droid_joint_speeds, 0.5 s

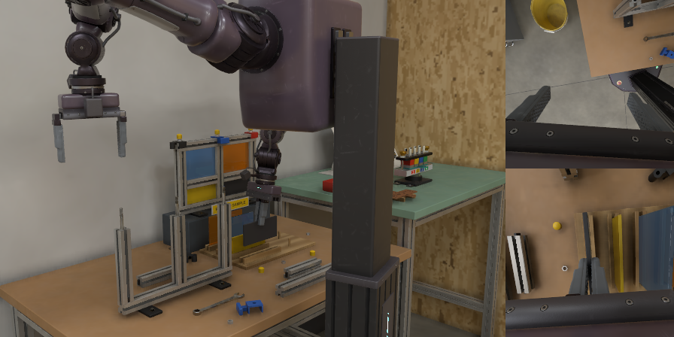R joints 73 72 -124 94 -34 2 -145, 360 -378 853, 5 20 -98, 97 -26 0, 5. L joints 146 69 -140 129 -82 16 -67, 363 304 1169, -1 0 -100, -50 -87 0, 110. Torso joints 892. Base. Camera -467 1083 1344, 49 -85 -19, -86 -50 -1

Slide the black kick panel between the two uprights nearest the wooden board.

[0.46, 0.37, 0.35, 0.66, -0.80, -0.12, 0.27, 1.00, -0.01, -0.01, 0.00, -0.01, 0.01, 0.00, 0.00, 0.00, 0.000, 0.000, 0.000, 0.000]
